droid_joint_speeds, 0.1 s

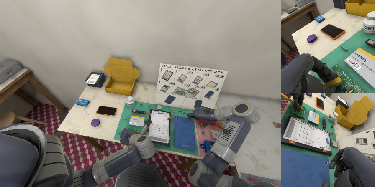R joints 15 19 13 97 36 -113 -78, 419 -249 109, 0 0 -100, 42 91 0, 17, tips 17 24 107, 17 69 108, 6 43 74, -10 40 66, -21 39 60. L joints -43 -8 -11 105 -41 -109 125, 308 109 30, 25 -6 -97, -25 -97 0, 8, tips 15 -34 124, 24 -56 126, 6 -57 125, -10 -43 56, -22 -42 51. Torso joints 644. Base. Camera 107 13 696, 62 11 -78, 18 -98 0

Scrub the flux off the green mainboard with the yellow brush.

[0.00, 0.00, 0.00, 0.00, 0.00, 0.00, 0.00, 0.82, 0.000, 0.000, 0.000, 0.000, 0.000, 0.000, 0.000, 0.000, 0.000, 0.000, 0.000, 0.000, 0.000, 0.000, 0.000, 0.07, -0.11, 0.10, 0.09, -0.03, 0.13, -0.13, 1.00, 0.000, 0.000, 0.000, 0.000, 0.000, 0.000, 0.000, 0.000, 0.000, 0.000, 0.000, 0.000, 0.000, 0.000, 0.000, 0.000, 0.000, 0.000, 0.00]
